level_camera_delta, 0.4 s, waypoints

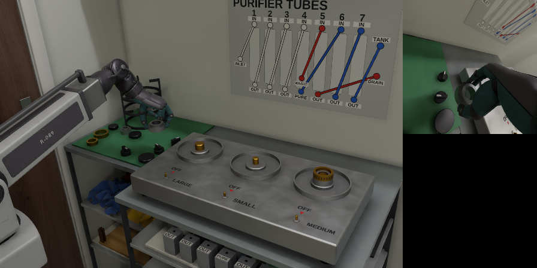R -188 569 1267, -1 100 0, 99 1 14, 52, tips 16 12 123, 24 78 123, 6 79 123, -8 28 64, -17 31 57. Base. Camera 706, -3 44 90, 100 7 0

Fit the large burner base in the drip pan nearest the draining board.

R579477446500483499485t499518496i499491499m500488497r500500499l500500501 B500500500
